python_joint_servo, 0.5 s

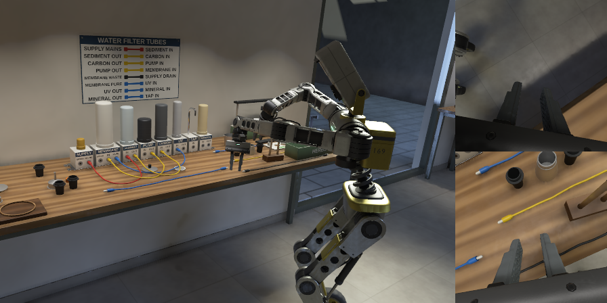R joints 117 58 -120 119 -107 92 -62, 431 -332 161, 25 -43 -87, -87 -50 0, 27. L joints 90 -19 -104 36 -94 101 -37, 510 -28 93, 1 41 -91, 100 -2 0, 27. Torso joints 374. Base. Camera 380 1666 727, 10 -95 -31, -99 -12 7
right.servo_j([2.048, 1.019, -2.088, 2.082, -1.867, 1.607, -1.074])
right.gripper.move(0.027)
left.servo_j([1.563, -0.331, -1.808, 0.632, -1.642, 1.766, -0.648])
left.gripper.move(0.027)
torso.move(0.374)
base.move(0.000, 0.000, 0.000)

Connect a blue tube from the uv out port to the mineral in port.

right.servo_j([2.047, 1.021, -2.089, 2.080, -1.868, 1.606, -1.077])
left.servo_j([1.560, -0.340, -1.809, 0.618, -1.643, 1.766, -0.654])
base.move(0.104, -0.014, -0.264)
